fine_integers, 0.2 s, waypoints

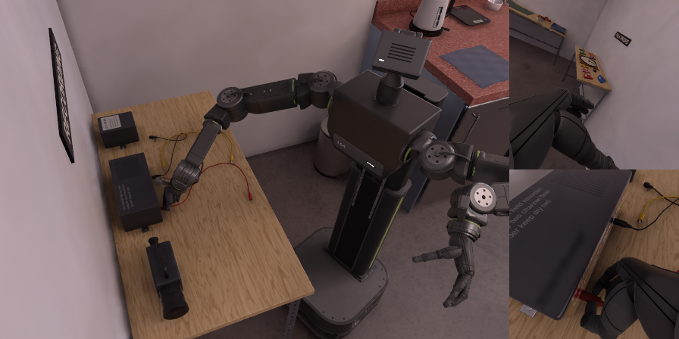R 619 -388 32, 54 20 -82, -33 -84 -42, 4, tips 15 27 90, 15 51 92, 6 37 52, -8 36 47, -19 35 42. L 437 401 424, 88 -29 -38, -25 -96 16, 81, tips 13 10 103, 18 -89 104, 3 -89 105, -11 -90 102, -24 -88 86. Base. Camera 988 441 1168, -47 -49 -73, -74 67 3
61855,-38797,3185,-26367,6353,-7125,445,1467,2713,8965,1499,5097,9231,564,3738,5242,-848,3562,4686,-1881,3503,4246,43656,40063,42420,24014,-1743,15583,8060,1263,1031,10331,1776,-8900,10427,331,-8949,10526,-1057,-9013,10209,-2365,-8790,8573,0,0,0

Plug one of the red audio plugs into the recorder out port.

60387,-38741,5338,-26512,5944,-6975,1485,1417,2005,9025,1400,5934,9180,564,3639,5742,-848,3512,4936,-1781,3403,4546,43632,40063,42431,24023,-1759,15596,8060,1263,1028,10332,1776,-8898,10428,331,-8947,10526,-1057,-9014,10208,-2364,-8789,8573,6,-2,-1
